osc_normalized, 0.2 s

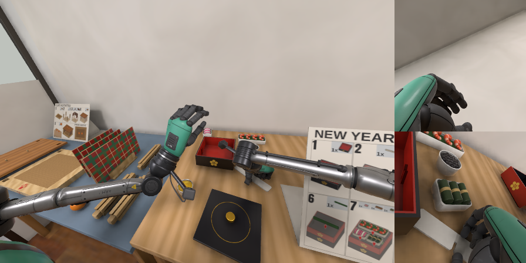R 587 0 -4, 1 -1 -100, 86 -52 1, 14, tips 17 26 107, 18 66 108, 6 43 67, -10 40 59, -21 40 54. L 516 172 274, 96 -27 6, 11 16 -98, 22, tips 15 -28 124, 21 -65 126, 4 -65 125, -12 -66 122, -28 -68 109. Base. Head 23 19. Camera 176 37 436, 79 37 -49, 38 -92 -8

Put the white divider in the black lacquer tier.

[-0.001, 0.000, 0.040, 0.000, 0.000, 0.000, 1.00, 0.000, 0.000, 0.000, 0.000, 0.000, 0.000, 0.000, 0.003, -0.006, 0.000, 0.000, 0.000, -0.002, 0.005, -0.007, 0.000, 0.000, 0.000, 0.000, 0.000, 0.000, 0.54, 0.000, 0.000, 0.000, 0.000, 0.000, 0.000, 0.000, 0.000, 0.000, 0.000, 0.000, 0.000, 0.000, 0.000, 0.000, 0.000, 0.000, 0.000, 0.000, 0.000]
